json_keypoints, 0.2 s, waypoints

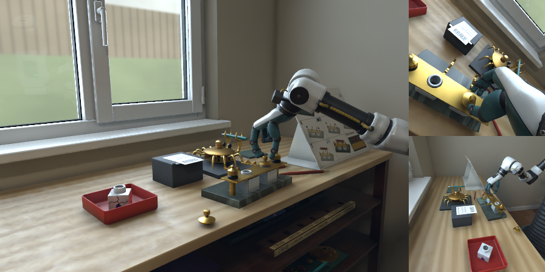R 532 -388 100, 0 0 -100, 92 -39 -1, 24, tips 15 27 124, 23 67 125, 6 66 125, -10 39 63, -22 39 57. Base. Camera 383 517 317, 34 -92 -18, -94 -34 -2
{"arm": {"points": [532.7, -388.3, 220.1, 511.9, -379.1, 100.2, 552.5, -396.4, 100.0], "thumb": [15.0, 27.4, 124.5], "index": [23.4, 66.6, 125.1], "middle": [6.0, 66.4, 125.1], "ring": [-9.7, 39.0, 63.0], "little": [-21.7, 38.9, 57.0]}, "base": [0.0, 0.0, 0.000]}

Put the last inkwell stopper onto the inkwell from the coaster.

{"arm": {"points": [536.4, -373.3, 239.7, 515.8, -365.6, 119.6, 557.7, -380.5, 119.7], "thumb": [15.0, 27.6, 124.5], "index": [23.5, 67.0, 125.5], "middle": [6.0, 66.6, 125.1], "ring": [-9.8, 39.2, 64.0], "little": [-20.8, 39.3, 59.9]}, "base": [0.0, -0.1, 0.000]}
